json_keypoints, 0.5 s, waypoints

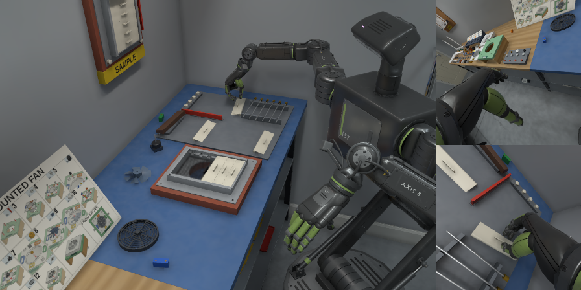R 142 -739 863, -18 13 -98, 80 -56 -22, 14, tips 15 32 124, 24 61 125, 6 61 125, -10 40 66, -21 39 60. L 439 250 1034, 0 0 -100, -100 0 0, 96, tips 15 12 123, 21 -106 124, 4 -106 125, -13 -107 122, -28 -104 102. Base. Camera 885 783 1744, -32 -76 -56, -91 41 -3
{"right": {"points": [163.9, -753.7, 980.3, 128.5, -729.0, 867.0, 155.6, -748.2, 859.5], "thumb": [15.0, 32.3, 124.0], "index": [24.2, 61.3, 125.2], "middle": [6.4, 61.5, 125.2], "ring": [-9.7, 40.0, 65.9], "little": [-21.1, 38.8, 59.9]}, "left": {"points": [439.5, 250.1, 1153.6, 381.3, 250.3, 1033.7, 497.3, 250.3, 1033.5], "thumb": [15.1, 12.0, 123.1], "index": [21.1, -105.7, 124.2], "middle": [4.0, -106.2, 125.3], "ring": [-12.5, -106.9, 121.5], "little": [-28.1, -104.4, 102.2]}, "base": [0.0, 0.0, 0.000]}

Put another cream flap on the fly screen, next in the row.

{"right": {"points": [164.7, -754.2, 945.2, 129.6, -729.6, 831.8, 156.2, -748.4, 824.4], "thumb": [15.0, 32.4, 124.0], "middle": [6.4, 61.0, 124.4], "ring": [-9.8, 40.3, 65.2], "little": [-20.8, 38.8, 59.9]}, "left": {"points": [439.4, 250.1, 1153.7, 381.2, 250.2, 1033.9, 497.2, 250.2, 1033.6]}, "base": [-0.1, 0.0, 0.000]}
